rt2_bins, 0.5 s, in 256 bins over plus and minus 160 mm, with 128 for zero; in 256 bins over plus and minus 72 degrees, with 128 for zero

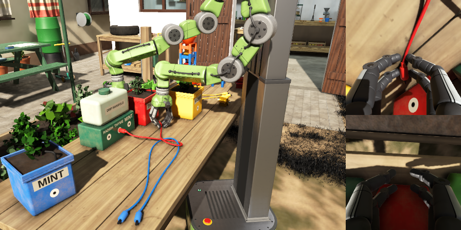R 561 -116 41, -9 5 -99, -43 -90 -1, 26, tips 18 -21 147, 18 21 146, -18 22 147, -18 -21 146. L 371 33 16, 7 2 -100, 97 25 7, 8, tips 19 12 147, 18 -12 147, -18 -14 147, -18 18 146. Base. Camera 398 1189 542, -7 -92 -38, -100 7 -1

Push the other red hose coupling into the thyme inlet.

0 128 128 128 128 128 128 202 128 128 128 128 128 128 128 128 128 128 128 128 128 128 128 128 128 128 255 128 122 128 128 134 128 128 128 128 128 129 128 128 128 128
